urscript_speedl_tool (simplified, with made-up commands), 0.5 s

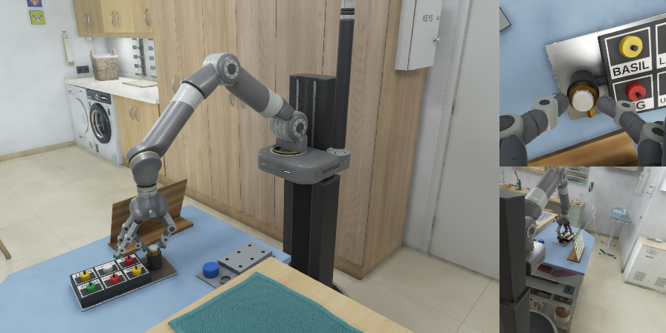R -316 643 1057, -1 100 0, -95 -1 -32, 33, tips 0 -29 176, 30 108 170, 0 27 178, -30 102 173. Base. Camera 737, -1 34 94, 100 1 0

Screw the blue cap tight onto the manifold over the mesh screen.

speedl(in_tool([0.000, -0.001, -0.013, 0.00, 0.00, 0.00]), a=5)
rq_move(180)
set_thumb([0.000, -0.019, 0.000])
set_index([0.000, 0.015, -0.012])
set_middle([0.000, 0.016, 0.000])
set_ring([0.000, 0.023, -0.017])
set_base([0.000, 0.000, 0.000])
